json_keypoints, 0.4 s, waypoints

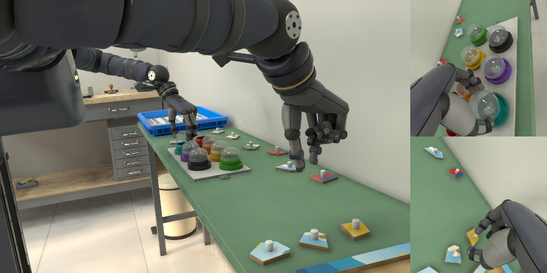R 470 -390 137, 0 0 -100, 91 42 0, 12, tips 15 28 124, 15 66 125, 7 44 74, -10 41 66, -21 39 60. L 410 218 66, 0 0 -100, -54 84 0, 47, tips 16 -14 124, 24 -75 125, 7 -76 125, -10 -43 56, -22 -42 51. Base. Camera 179 -829 301, 27 94 -22, 95 -30 -8
{"right": {"points": [470.3, -389.8, 257.3, 455.6, -396.8, 137.3, 484.7, -383.1, 137.2], "thumb": [14.9, 27.6, 124.2], "index": [15.0, 65.9, 125.5], "middle": [6.7, 43.7, 74.3], "ring": [-10.0, 40.6, 66.3], "little": [-21.1, 38.9, 59.7]}, "left": {"points": [410.8, 218.1, 186.1, 392.5, 245.8, 66.1, 428.4, 189.8, 66.1], "thumb": [16.4, -13.9, 124.0], "index": [24.0, -75.4, 125.3], "middle": [6.7, -75.5, 125.3], "ring": [-10.4, -43.1, 55.7], "little": [-21.9, -41.5, 50.8]}, "base": [0.0, 0.0, 0.000]}

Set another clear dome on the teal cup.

{"right": {"points": [470.6, -388.9, 257.2, 455.9, -396.2, 137.3, 484.9, -382.6, 137.2], "thumb": [15.2, 27.9, 124.6], "index": [15.0, 66.0, 125.4], "middle": [6.6, 43.7, 74.5], "ring": [-10.1, 40.7, 66.5], "little": [-21.6, 39.8, 58.8]}, "left": {"points": [411.6, 219.2, 176.1, 397.1, 241.1, 56.1, 425.6, 196.8, 56.1], "thumb": [15.3, -22.7, 123.1], "index": [23.0, -71.2, 124.2], "middle": [6.7, -70.4, 124.3], "ring": [-10.6, -43.5, 55.5], "little": [-21.5, -41.5, 50.7]}}
